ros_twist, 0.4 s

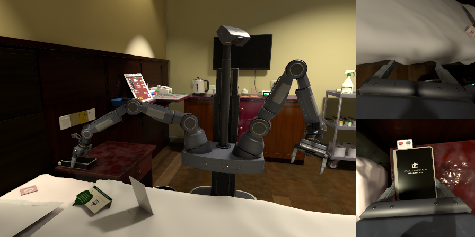R 264 -857 12, 0 -41 -91, -100 -1 0, 96. L 247 399 133, 72 -29 -63, -16 -95 26, 110. Base. Camera 1315 108 559, -94 -28 -21, -29 96 -1

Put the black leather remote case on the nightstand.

right_twist: {linear: {x: 0.001, y: 0.000, z: -0.001}, angular: {x: 0.00, y: 0.00, z: 0.00}}
right_gripper: {position: 0.110}
left_twist: {linear: {x: 0.000, y: 0.000, z: 0.000}, angular: {x: 0.00, y: 0.00, z: 0.00}}
left_gripper: {position: 0.110}
cmd_vel: {linear: {x: 0.000, y: 0.000}, angular: {z: 0.000}}
